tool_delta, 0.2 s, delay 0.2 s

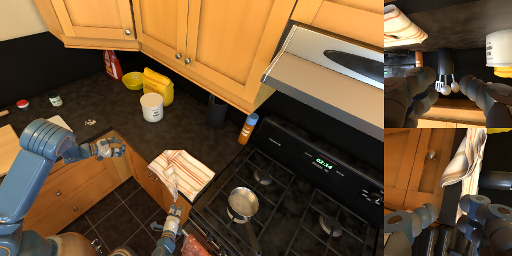R -10 939 296, 16 40 90, 16 -91 37, 24, tips 0 -24 116, 15 23 118, -15 23 118. L -314 805 582, 75 38 54, -58 0 81, 26, tips 0 25 116, 15 -24 117, -15 -24 117. Camera 1870, 6 74 67, 100 -8 0

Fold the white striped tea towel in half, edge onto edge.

R512505512506488532500t500500500i499501500m500500500 L500500500t500501500i500499500m500500500
